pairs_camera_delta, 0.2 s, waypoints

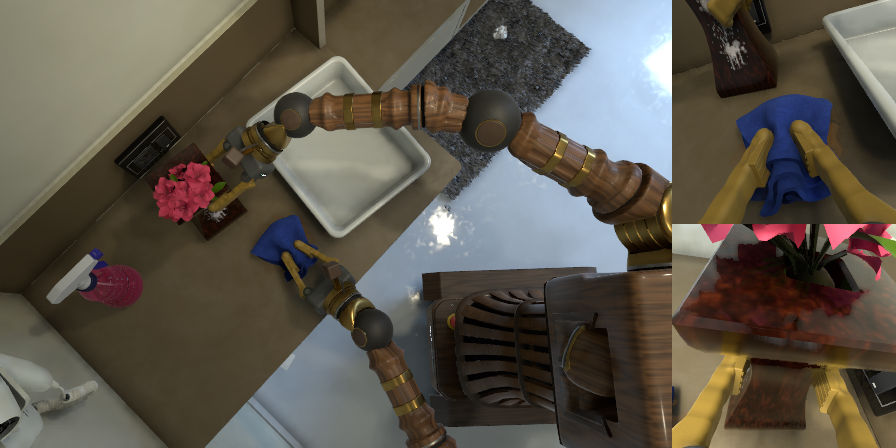R -223 -65 922, -76 52 38, -50 -85 16, 56. L -77 56 986, -66 -59 47, 71 -69 12, 14. Camera 1009, 0 -17 -98

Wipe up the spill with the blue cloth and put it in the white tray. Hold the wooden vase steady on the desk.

R: position x=-1 y=+0 z=+1 rotation rx=+0.4 ry=+0.0 rz=+0.3 grip=-9 | L: position x=-25 y=+21 z=+0 rotation rx=-0.4 ry=+0.2 rz=+0.0 grip=-6
